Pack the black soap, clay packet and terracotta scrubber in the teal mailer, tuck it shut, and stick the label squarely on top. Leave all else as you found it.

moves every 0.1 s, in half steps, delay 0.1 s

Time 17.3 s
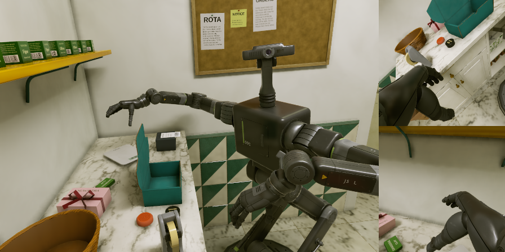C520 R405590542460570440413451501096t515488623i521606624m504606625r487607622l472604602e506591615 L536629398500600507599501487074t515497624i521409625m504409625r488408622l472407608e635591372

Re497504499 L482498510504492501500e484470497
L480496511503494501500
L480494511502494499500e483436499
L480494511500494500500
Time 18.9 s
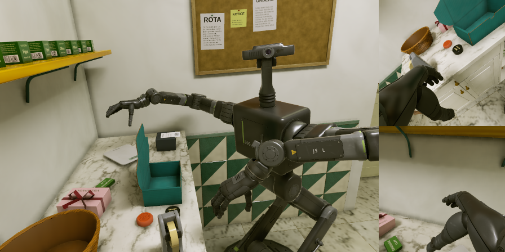C520 R405590542460570440413451501096t515488623i521606624m504606625r487607622l472604602e505592615 L523625405500600503600500500074t515497624i521409625m504409625r488408622l472407608e619560373

L496496499496498499500
L497496499
L497496499
hold
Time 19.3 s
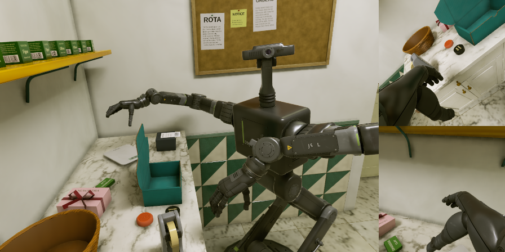C520 R405590542460570440413451501096t515488623i521606624m504606625r487607622l472604602e505592615 L522624405500600500600500501074t515497624i521409625m504409625r488408622l472407608e616557373

hold
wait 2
L503500495500498500500
L503498491501496502500
L507496483501492502500
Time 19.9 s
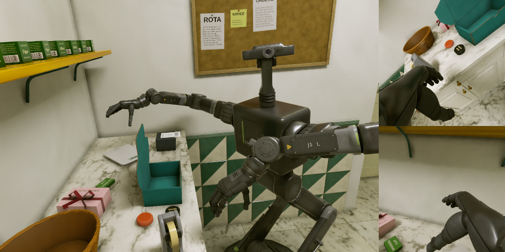C520 R405590542460570440413451501096t515488623i521606624m504606625r487607622l472604602e505592615 L522624405500600500600500502074t515497624i521409625m504409625r488408622l472407608e616557373

L511494475503488503500
L513492468505484503500e532518500
L516490465506480504500e537522503
L518492460508478504500e540528501
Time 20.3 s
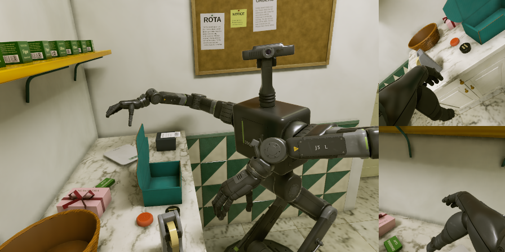C520 R405590542460570440413451501096t515488623i521606624m504606625r487607622l472604602e505592615 L524622400498600502599502510074t515497624i521409625m504409625r488408622l472407608e621560373

L520494460510476505500e544542500
L520496460513476506500e544548500
L519498462515474508500e542560499
L517500467517474507500e539566498
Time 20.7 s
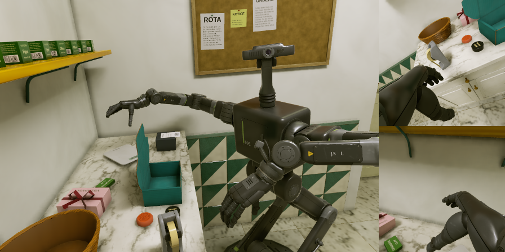C520 R405590542461570440413451501096t515488623i521606624m504606625r487607622l472604602e505593615 L528621394493599509596504526074t515497624i521409625m504409625r488408622l472407608e629568373

L513506475519476506500e532576496
L508510485521478508500e520586496
L500512494523480507500e511592494
Re500500500 L493514504525484506500e496594493
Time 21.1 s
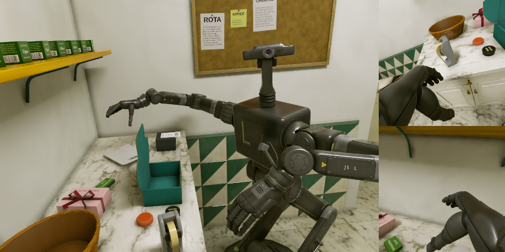C520 R405590542460570440413451501096t515488623i521606624m504606625r487607622l472604602e505593615 L529622390486597520591505541074t515497624i521409625m504409625r488408622l472407608e635582373

L482516516527490506500e480596492
L472512530527494506500e465594490
L462508544525498505500e446590488
L456506557524504503500e429586488
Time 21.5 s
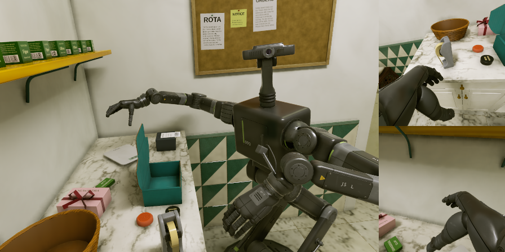C520 R405590542460570440413451501096t515488623i521606624m504606625r487607622l472604602e506592615 L526625394480591535588500548074t515497624i521409625m504409625r488408622l472407608e632600371

L447498568520510502500e409574486
L443490578516514499500e394558486
L444486586510516499500e383544490
R500498500 L446480592506520498500e378528494
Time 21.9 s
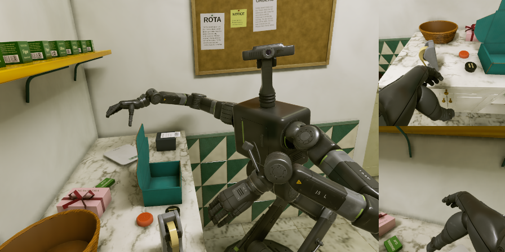C520 R405590542460570440413451501096t515488623i521606624m504606625r487607622l472604602e505592615 L516624408483586548591495542074t515497624i521409625m504409625r488408622l472407608e616614369

L450476598499522498500e373512498
L455472601495524497500e370494503
L463472599489522497500e374478508
L470474594484522497500e378464513
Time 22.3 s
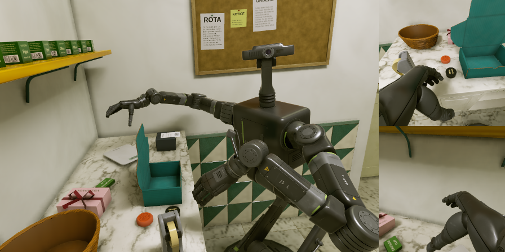C520 R405590542460570440413451501096t515488623i521606624m504606625r487607622l472604602e506592615 L507620427491587549596494528074t515497624i521409625m504409625r488408622l472407608e592617368

L479474589480520496500e384452517
L485478581476518497500e392444523
L491480575474516498500e401438526
L494484565472514499500e413434529
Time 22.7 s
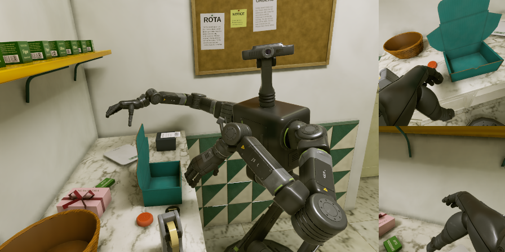C520 R405590542460570440413452501096t515488623i521606624m504606625r487607622l472604602e506592615 L503616443499593537598494517074t515497624i521409625m504409625r488408622l472407608e570609371

L498484558473512501500e424430531
L499488549471510501500e433434533
L500492540473508501500e442438534
L502492531475508502500e454444532
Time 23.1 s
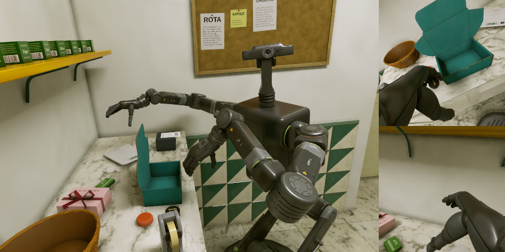C520 R405590542460570440413452501096t515488623i521606624m504606625r487607622l472604602e506592615 L502614453502598519599496510074t515497624i521409625m504409625r488408622l472407608e555597377

L502494525478506503500e463450529
L502494518480504502500e469456527
L502496514484502503500e476464523
L503496509490502501500
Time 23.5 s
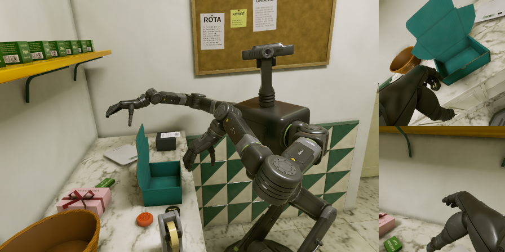C520 R405590542460570440413451501096t515488623i521606624m504606625r487607622l472604602e506592615 L502613457501600504600499507074t515497624i521409625m504409625r488408622l472407608e548587382

L502498506494500502500
L503498501
hold
hold
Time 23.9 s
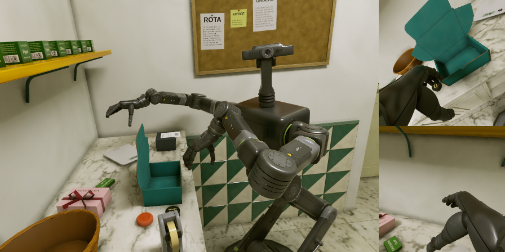C520 R405590542461570440413452501096t515488623i521606624m504606625r487607622l472604602e506592615 L502613458500600500600500507074t515497624i521409625m504409625r488408622l472407608e545584385

hold
hold
L504498499
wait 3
R501500502491502497500 L487506487500490500500
R500502506480504492500 L472514473500478500500
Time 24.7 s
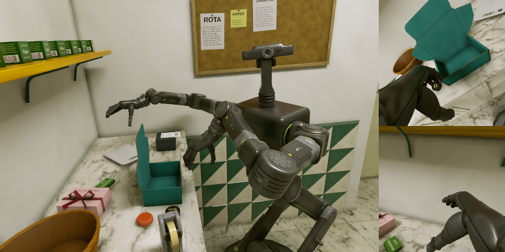C520 R405590542461570440413452501096t515488623i521606624m504606625r487607622l472604602e506592615 L502613458500600500600500507074t515497624i521409625m504409625r488408622l472407608e545584384

R497506511470504487500 L455524460500466500500
R498506513463506485500 L446526452500460500500
R496508514461506483500e513512506 L443528449498456501500e493506504
R498508513459508484500 L443528447498456501500e489504510
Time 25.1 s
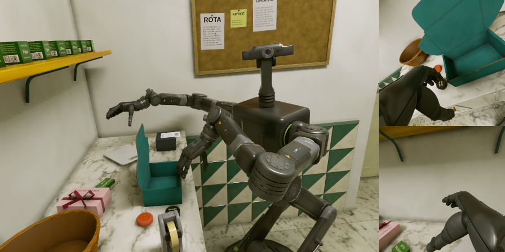C520 R404591544464560428409461513096t515488623i521606624m504606625r487607622l472604602e507592616 L493618451500600500596500529074t515497624i521409625m504409625r488408622l472407608e545586385

R496506514459506484500 L443530449498456501500e490486509
R498510513459506484500 L443530449500456500500e486486515
R497508511461506483500 L443528449501456502500e486490515
R497510511461508483500 L446528450500458500500
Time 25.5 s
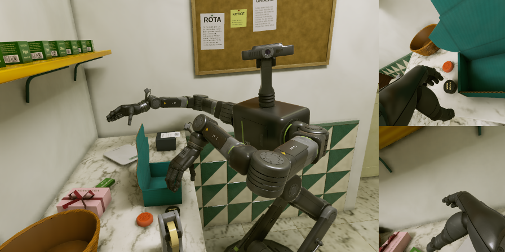C520 R403593546466542416406476525096t515488623i521606624m504606625r487607622l472604602e509595617 L482624441501600500584500555074t515497624i521409625m504409625r488408622l472407608e543584386

R497508511461508483500 L455524458498464501500
R499508511463506485500 L464518468498472501500
R500504506476504491500 L481510481499484503500
L492502490501492502500
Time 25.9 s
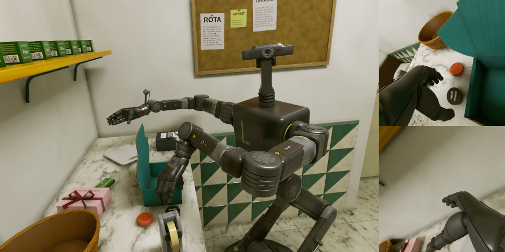C520 R402594548466524409406493534096t515488623i521606624m504606625r487607622l472604602e511595618 L474628434501600500569500572074t515497624i521409625m504409625r488408622l472407608e540586389

R504498499498500501500 L503498497
hold
R504496499500500500500
hold
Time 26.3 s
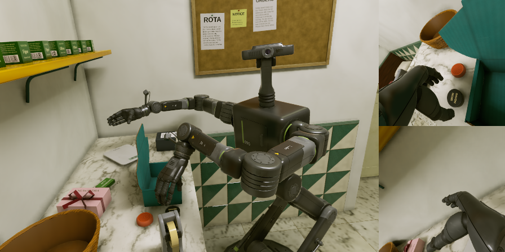C520 R402594548466522409406494534096t515488623i521606624m504606625r487607622l472604602e512595618 L473628433500600500568500573074t515497624i521409625m504409625r488408622l472407608e540587390

hold
L502498499
hold
hold
R505496496
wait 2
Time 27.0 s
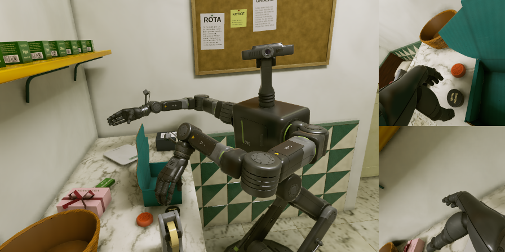C520 R402594548466522409406494534096t515488623i521606624m504606625r487607622l472604602e512595618 L473628433500600500568500573074t515497624i521409625m504409625r488408622l472407608e540587390

R506496498
hold
hold
L501528497
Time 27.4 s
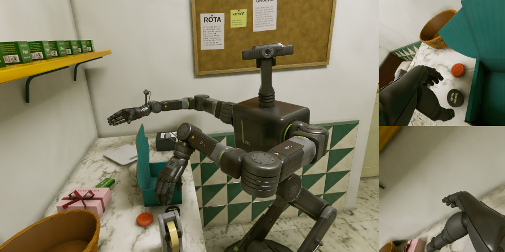C520 R403594548465522409406494534096t515488623i521606624m504606625r487607622l472604602e512595618 L473628433500600500568500573074t515497624i521409625m504409625r488408622l472407608e540587390

L501558497
L501582496
L501578497
L501564497e500530500
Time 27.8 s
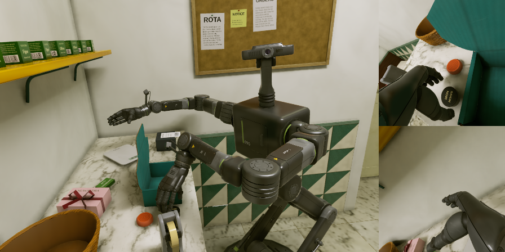C520 R403594548465522409406494534096t515488623i521606624m504606625r487607622l472604602e512595618 L473639433500600500568500573074t515497624i521409625m504409625r488408622l472407608e540592389

L504546499
L502524499
hold
hold
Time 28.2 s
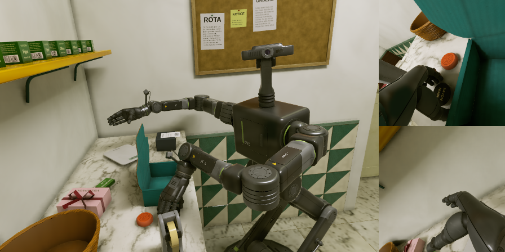C520 R403594548465522409406494534096t515488623i521606624m504606625r487607622l472604602e512595618 L473647433500600500568500573074t515497624i521409625m504409625r488408622l472407608e540596389

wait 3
L504476499
L504452499
L502426499
L502418499
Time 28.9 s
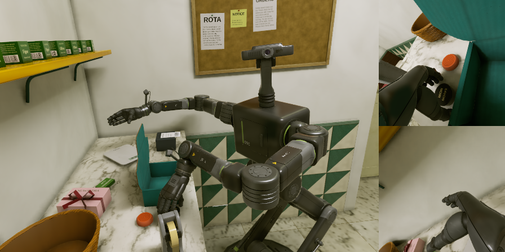C520 R403594548465522409406494534096t515488623i521606624m504606625r487607622l472604602e512595618 L473644433500600500568500573074t515497624i521409625m504409625r488408622l472407608e540595389

L502422499e499454503
L502440499
L502464499
hold
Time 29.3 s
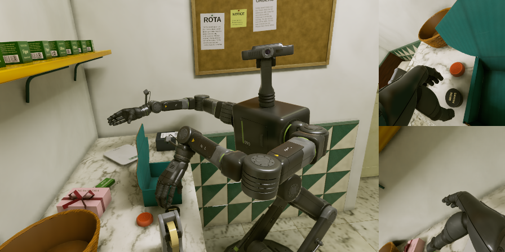C520 R403594548465522409406494534096t515488623i521606624m504606625r487607622l472604602e512595618 L473630433500600500568500573074t515497624i521409625m504409625r488408622l472407608e540587389

hold
hold
L501528497
L503558497
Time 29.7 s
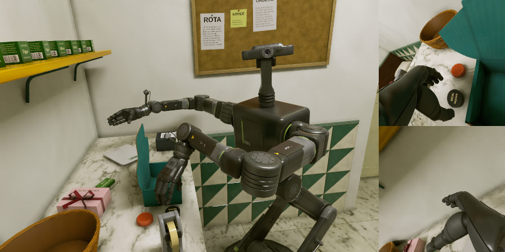C520 R403594548465522409406494534096t515488623i521606624m504606625r487607622l472604602e512595618 L473628433500600500568500573074t515497624i521409625m504409625r488408622l472407608e540586390

L503582497
L502578499
L502564499
L502546499e499520503
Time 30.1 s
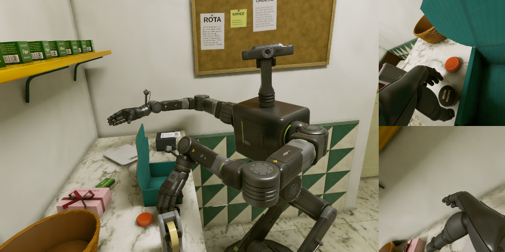C520 R403594548465522409406494534096t515488623i521606624m504606625r487607622l472604602e512595618 L473643433500600500568500573074t515497624i521409625m504409625r488408622l472407608e540594389

L502524499
hold
hold
hold
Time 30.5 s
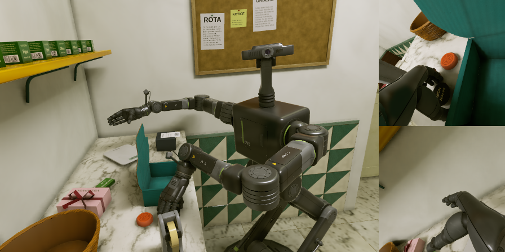C520 R403594548465522409406494534096t515488623i521606624m504606625r487607622l472604602e512595618 L473647433500600500568500573074t515497624i521409625m504409625r488408622l472407608e540597389

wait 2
R501502502485502494500 Lt500495500i500505500m500505500r500505500l500509501
R500506506471504489500 L504494499
R497510511461506483500 L502482499t500495500m500505500r500505500l500508501
R499508511459508484500 L502462499t500495500i500505500m500505500r500505500l500506500
R499508511459508484500 L502434499500502500500t500495500i500505500m500505500r500505500l500506500
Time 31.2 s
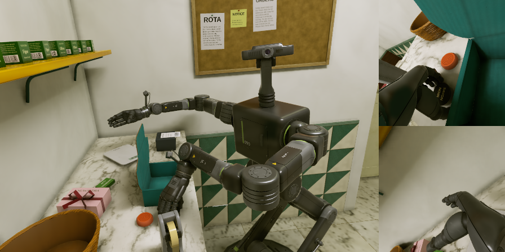C520 R402595550465511407407505536096t515488623i521606624m504606625r487607622l472604602e512596618 L473647433500600500568500573065t515493624i521414625m504413625r488413622l472416609e540596389

R501508508461508483500 L502410499500504500500t500495500i500505500m500505500r500505500l500505500
R501506508461506483500 L501388502500510500500t500496500i500505500m500505500r500505500l500506500e501438502
R500508506461506483500 L500384513500516500500t500496500i500505500m500505500r500505500l500506500e498436507
R501506508459506484500 L494410546500522500500t500496500i500505500m500505500r500505500l500506500e483446525
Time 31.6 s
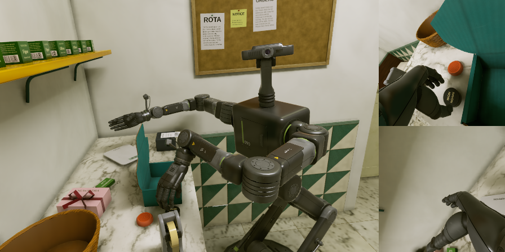C520 R401596552460490409410525537096t515488623i521606624m504606625r487607622l472604602e513595619 L473632433500600500570500571053t515487624i521419625m504419626r488419622l472423609e540589389

R501508508459506484500 L488444584500524500500t500496500i500505500m500505500r500505500l500506500e464452550
R499508509461508483500 L482480611500524500500t500496500i500505500m500505500r500505500l501505500e451458569
R498508507461508483500 L479500621500522500500t500496500i500505500m500505500r500505500l501505500e448470578
R501508502461508483500 L479512623500520500500t500496500i500505500m500506500r500505500l500505500e447490583
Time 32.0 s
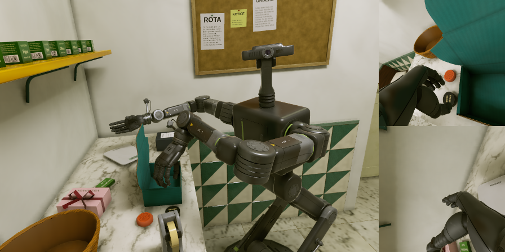C520 R401597554454471416415543531096t515488623i521606624m504606625r487607622l472604602e514597619 L470619446500600499580500561042t515483624i521426625m504425626r488425622l472430609e535579396

R504502499461508483500 L481516622500520500500t500496500i500505500m500505500r500505500l500505500e449496588
R504498494463510483500 L481512622501520502500t500496500i500505500m500506500r500505500l500505500e458482590
R506498492465514482500 L481512620503520501500t500495500i500505500m500506500r500505500l500505500e463482592
R506500492465516482500 L482510605503516501500t500495500i500506500m500506500r500505500l500505500e468490588
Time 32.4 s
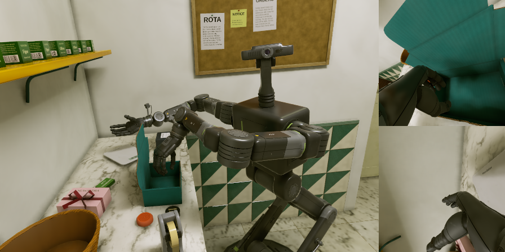C520 R400598555446457428423559522096t515488623i521606624m504606625r487607622l472604602e513595619 L466622470501600499587500549032t515478624i521432626m504432626r488431622l472436609e526576412

R506500494467514482500 L486508580500512500500t500495500i500506500m500506500r500505500l500505500
R504498494477510489500 L494504546500508500500t500495500i500506500m500506500r500505500l500505500
Lt499495500i500506500m500506500r500505500l500505500
R501496497497502499500 Lt499495500i500506500m500506500r500505500l500505500
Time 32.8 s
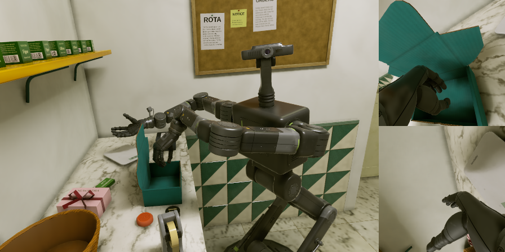C520 R400599555435450443432572515096t515488623i521606624m504606625r487607622l472604602e512593618 L463624486501600499591500542019t516473624i521439626m504440626r488437622l472443609e522575425

Lt500495500i500506500m500506500r500505500
Lt500495500i500506500m500506500r500505500
Lt500495500i500506500r500505500
Lt500495500r500505500
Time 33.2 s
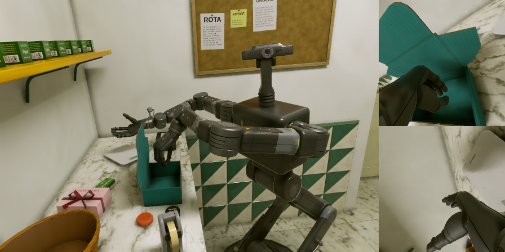C520 R400599555434450444432572515096t515488623i521606624m504606625r487607622l472604602e512593618 L463624486501600500591500541006t515467624i521446626m504447626r488443622l472447609e522575425

Lt500494500r500504500
R502494499501500502500 Lt500494500
Lt500494500
Lt500496498i500503499m500502499
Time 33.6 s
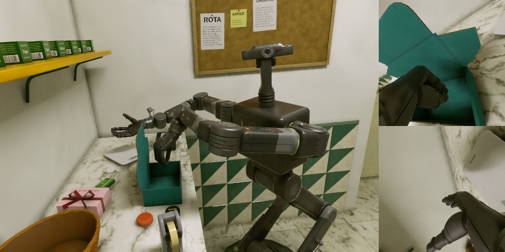C520 R400599555434450444432572515096t515488623i521606624m504606625r487607622l472604602e512593618 L463624486501600500591500541000t515461625i521449626m504449626r488448622l472447609e522575425

Lt501493497i500504498
Lt500497499i500503499m500501499
Lt501496499
R503496497492502496500 L504494492t501500500i500499500m500497501r499497501l499496501
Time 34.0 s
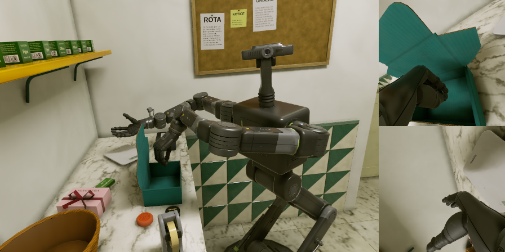C520 R400599555434449444432572515096t515488623i521606624m504606625r487607622l472604602e512593618 L463624486501600500591500541000t515459624i521449626m504450625r488449622l472447609e522575425

R505496496480508490500 L504488480501496502500t500515501i501485502m499484502r499486502l497485503
R506496492469512483500 L507482464501492502500t500531501i501470501m500467501r499467501l499469501
R505496490465514482500 L510476448500490500500t500536500i499466500m500465500r500466499l501467498
R505496490464516480500 L512470439500488500500m501476499r501476498l503478497
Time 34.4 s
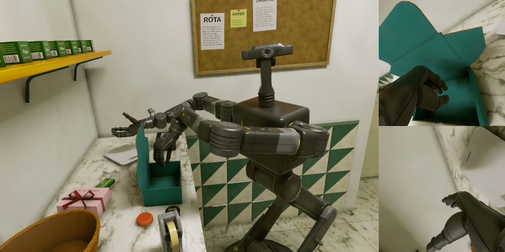C520 R400598555429448452436577510096t515488623i521606624m504606625r487607622l472604602e511593618 L464622484500600500590500543021t515471625i522436628m503435627r487435624l469433612e522575423

R504498492462516481500 L512468435500486500500i499486498m500488499r501488498
R504496492462516481500 L512470435500486500500m500495499l502497499
R504496492465514482500 L514474432500486500500l501497499e522482459
R505494490465514482500 L513480430500486500500l500497499
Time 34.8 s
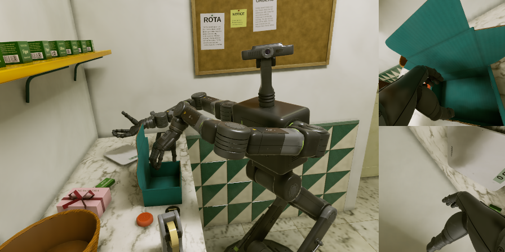C520 R400598555419448473447585496096t515488623i521606624m504606625r487607622l472604602e509592617 L465617472500600500586500550072t515497625i521410626m504410626r487410622l472410609e526573415

R506496492464516480500 L514490428500486500500
R504496492462516481500 L514500428500486500500
R503494491463516483500 L515510430500484500500
R503494491465516482500 L514518432500484500500
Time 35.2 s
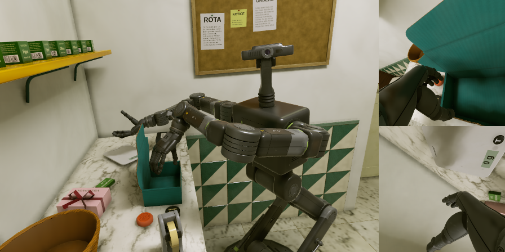C520 R400598554411455493457588480096t515488623i521606624m504606625r487607622l472604602e506592615 L468615459500600500581500558073t515497624i521409625m504409625r487409622l472408608e531571406

R504494492464516480500 L512526435499486498500
R503496491466516480500 L513532437499488498500e520514466
R503496489468520479500 L514536439500486500500e521512468
R502498487470522478500 L512536441498486501500e521516468
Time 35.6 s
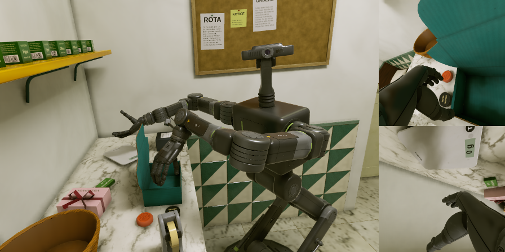C520 R400599553406467512465586464096t515488623i521606624m504606625r487607622l472604602e502592613 L470620447501600500576500565073t515497624i521409625m504409625r487409622l472407608e535574398

R502500487471522476500 L512534446500488500500e517522473
R502500487471522476500 L510530453500490500500e517516475
R502498487471522476500 L509520463500492500500e515512480
R502498487470522478500 L507512477
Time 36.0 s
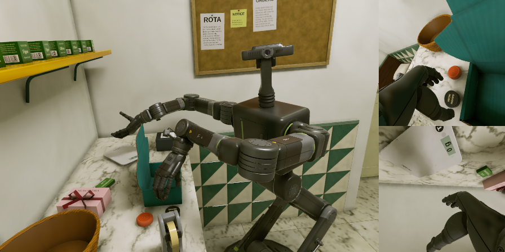C520 R400600552406485530472583452096t515488623i521606624m504606625r487607622l472604602e495591609 L471627436501600500570500572073t515497624i521409625m504409625r487409622l472407608e539578392

R502498487470522478500
R501500489469522476500 L503500497
R500500487471522476500
R500498487471522476500
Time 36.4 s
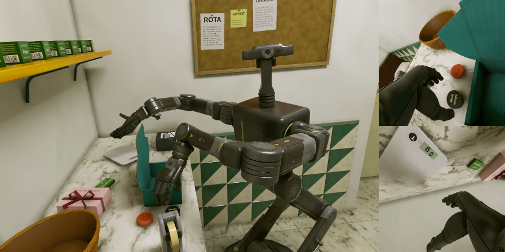C520 R400601550410506544476576440096t515488623i521606624m504606625r487607622l472604602e490589604 L472628433501600500569500573073t515497624i521409625m504409625r487409622l472407608e540579391

R500498487472522478500
R499498490470522478500
R499498490470522478500
R499498490469522476500e480484477
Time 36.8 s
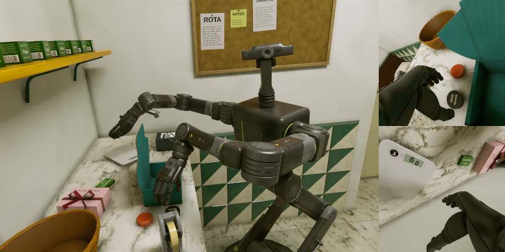C520 R400602548420529553477567429096t515488623i521606624m504606625r487607622l472604602e485588599 L472628433501600500569500573073t515497624i521409625m504409625r487409622l472407608e540579390

R499498490471520476500
R499496492477516482500
R503496495486510490500
hold
